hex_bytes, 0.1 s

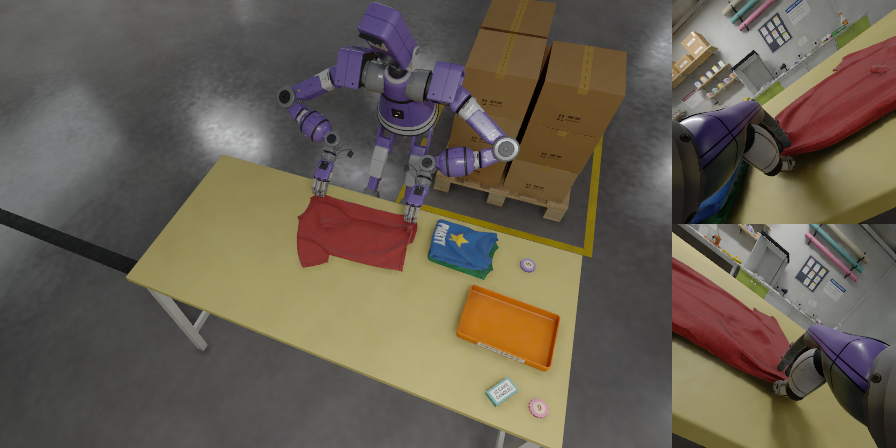R -128 1400 1206, -15 93 -35, -36 -38 -85, 16, tips 15 31 124, 21 62 125, 4 62 125, -13 63 122. L 220 1401 1061, -15 93 -34, 36 37 86, 15, tips 15 -32 124, 21 -62 126, 4 -62 125, -13 -62 122. Base. Camera 1432, -4 80 60, 100 5 0

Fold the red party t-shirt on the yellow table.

800800800800800800C467FF7E980180182180080082A7FF800822800800800800800800800C498008347FE8007DE8008007CE8008007D0800800800800
